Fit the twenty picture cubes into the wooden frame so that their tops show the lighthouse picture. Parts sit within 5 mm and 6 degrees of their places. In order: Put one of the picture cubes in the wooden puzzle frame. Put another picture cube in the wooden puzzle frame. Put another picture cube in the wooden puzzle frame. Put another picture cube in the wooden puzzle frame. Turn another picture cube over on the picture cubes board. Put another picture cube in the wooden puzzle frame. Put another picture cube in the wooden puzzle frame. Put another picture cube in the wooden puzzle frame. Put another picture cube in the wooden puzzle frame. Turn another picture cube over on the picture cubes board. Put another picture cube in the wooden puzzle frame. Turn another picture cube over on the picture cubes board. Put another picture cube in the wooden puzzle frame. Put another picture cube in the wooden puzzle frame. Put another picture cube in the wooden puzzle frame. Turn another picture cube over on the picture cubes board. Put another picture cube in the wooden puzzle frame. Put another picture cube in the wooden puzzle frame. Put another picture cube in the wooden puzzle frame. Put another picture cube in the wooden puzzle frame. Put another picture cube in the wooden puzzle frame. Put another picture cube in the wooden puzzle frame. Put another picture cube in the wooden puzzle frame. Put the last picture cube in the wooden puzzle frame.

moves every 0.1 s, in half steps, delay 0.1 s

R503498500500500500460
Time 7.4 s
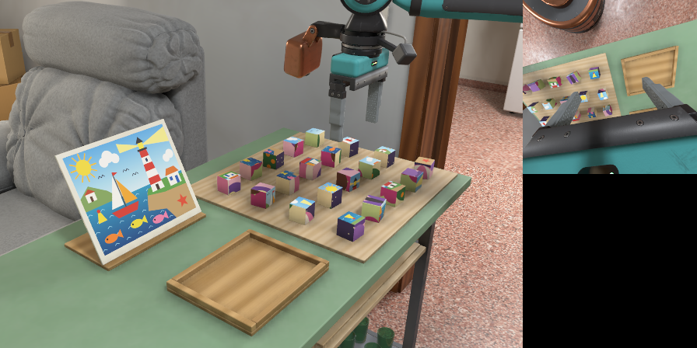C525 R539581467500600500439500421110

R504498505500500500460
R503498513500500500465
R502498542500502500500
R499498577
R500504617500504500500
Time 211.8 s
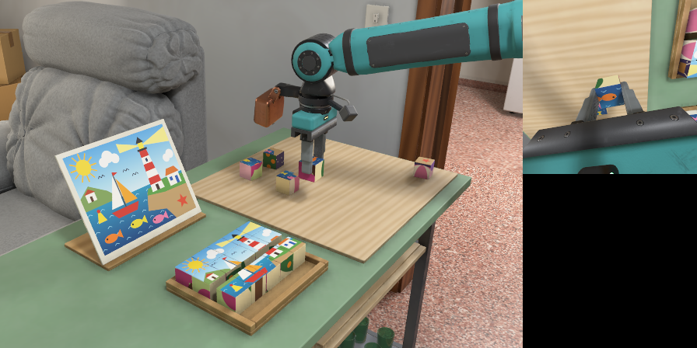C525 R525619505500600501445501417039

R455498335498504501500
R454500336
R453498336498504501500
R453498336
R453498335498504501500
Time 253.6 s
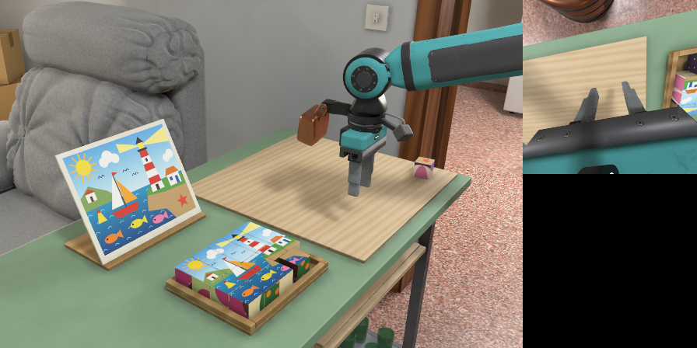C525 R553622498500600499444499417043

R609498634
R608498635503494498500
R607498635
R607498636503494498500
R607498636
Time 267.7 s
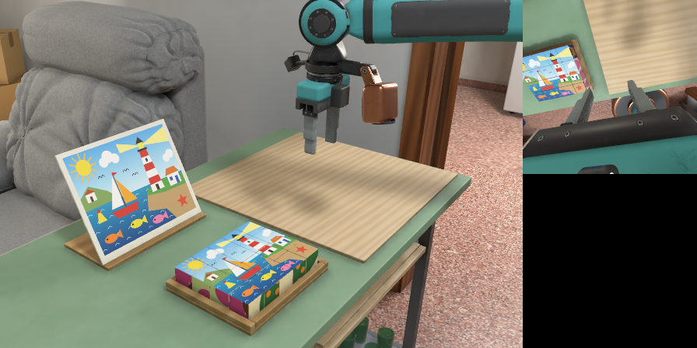C525 R527598488500600500561500580062

done
